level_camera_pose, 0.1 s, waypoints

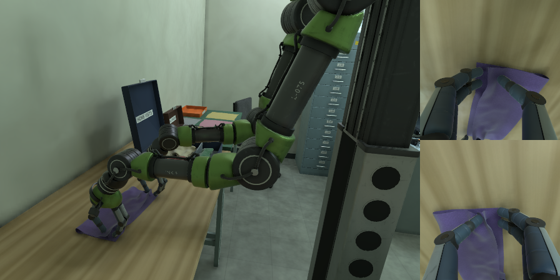R -202 511 908, -1 100 -2, 95 0 -31, 25, tips 0 -22 146, 12 21 146, -12 20 146. L -277 511 664, 1 100 5, -99 0 15, 25, tips 0 21 145, 12 -20 146, -12 -20 146. Base. Camera 1356, 1 31 95, 100 -5 0
R450628477499600498595500469025t500500500i500500500m500500500 L431628416501600505401500515025t500500500i500500500m500500500 B500500500

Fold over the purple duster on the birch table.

R450627477498600499595501469025 L432627416500600505401499515026i500499500m500499500 B500501500
